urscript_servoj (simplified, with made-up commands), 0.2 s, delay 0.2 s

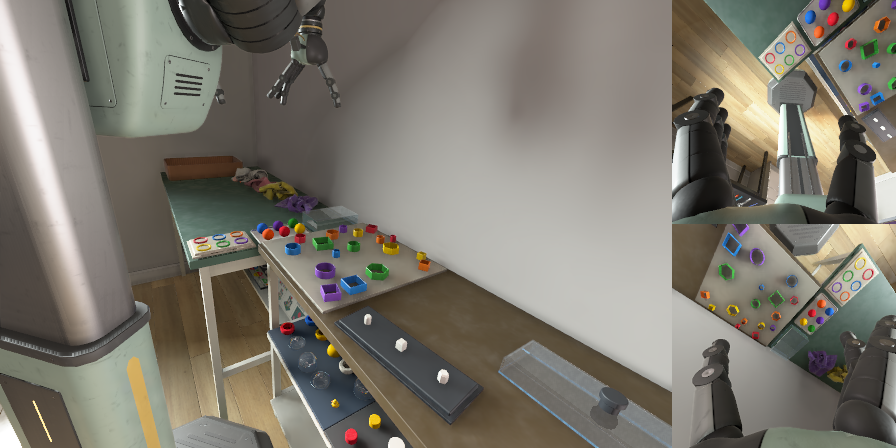R joints 145 35 -125 120 -69 37 78, 448 -188 445, 0 0 -100, 0 100 0, 126, tips 0 -76 145, 23 100 131, 0 74 147, -23 100 131. L joints 140 31 -111 127 -69 37 -85, 394 116 441, 0 0 -100, 0 -100 0, 126, tips 0 76 145, 23 -74 147, 0 -74 147, -23 -74 147. Torso joints 853. Camera -372 -467 435, 91 21 -36, 24 -97 4
right: servoj([2.5237, 0.6166, -2.1786, 2.0857, -1.2118, 0.6503, 1.3550])
right: rq_move(0)
right: set_thumb([0.000, -0.076, 0.145])
right: set_index([0.023, 0.100, 0.131])
right: set_middle([0.000, 0.074, 0.147])
right: set_ring([-0.023, 0.100, 0.131])
left: servoj([2.4397, 0.5371, -1.9432, 2.2163, -1.1971, 0.6450, -1.4787])
left: rq_move(0)
left: set_thumb([0.000, 0.076, 0.145])
left: set_index([0.023, -0.074, 0.147])
left: set_middle([0.000, -0.074, 0.147])
left: set_ring([-0.023, -0.074, 0.147])
set_torso([0.853])

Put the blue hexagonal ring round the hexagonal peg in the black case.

right: servoj([2.4546, 0.6911, -2.1932, 2.1368, -1.2065, 0.5451, 1.5898])
right: rq_move(40)
right: set_thumb([0.000, -0.062, 0.145])
right: set_index([0.023, 0.103, 0.129])
right: set_middle([0.000, 0.060, 0.147])
right: set_ring([-0.023, 0.103, 0.129])
left: servoj([2.4394, 0.5369, -1.9437, 2.2152, -1.1973, 0.6450, -1.4798])
